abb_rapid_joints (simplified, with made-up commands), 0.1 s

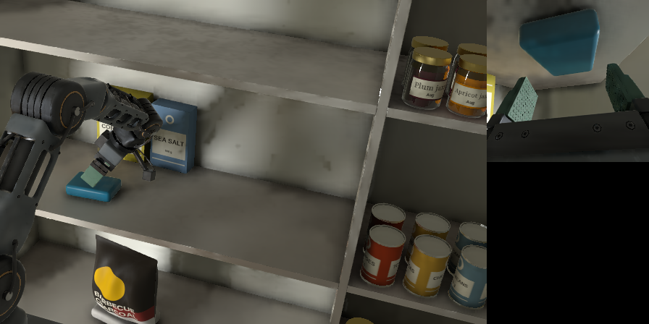R joints 6 34 87 38 70 -116, 565 51 68, -3 58 -81, -100 -5 -1, 94. Torso joints 464. Camera -536 -550 760, 86 19 -46, 27 -96 9
MoveAbsJ [6.5,34.1,86.6,37.5,70.3,-116.2], v10, fine, tool0;
g_MoveTo 93.5;
Set_torso [463.7];

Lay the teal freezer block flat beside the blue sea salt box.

MoveAbsJ [6.1,34.4,85.8,37.0,71.4,-116.3], v40, fine, tool0;
